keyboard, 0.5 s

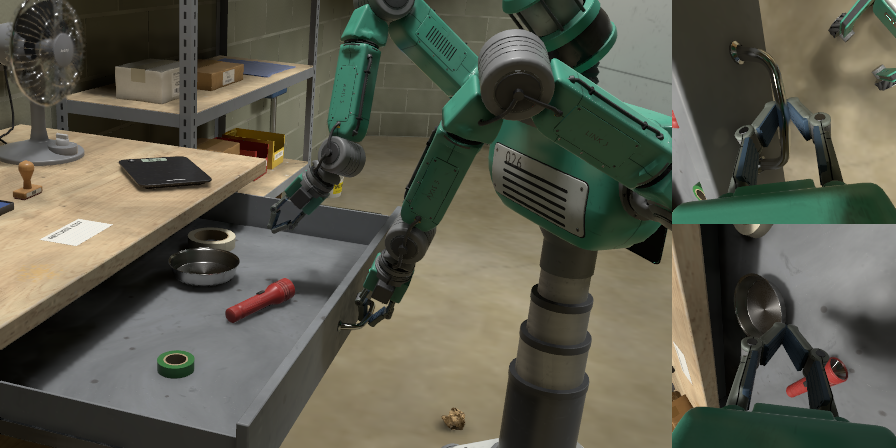R -93 569 1580, -60 78 17, 75 63 -22, 0. L 103 647 1334, -24 90 37, 93 32 -18, 8. Base. Camera 1442, 2 33 94, 100 -7 0

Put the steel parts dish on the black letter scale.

R> a34 f26 s4 k1 q7 l9 z34 L> x8
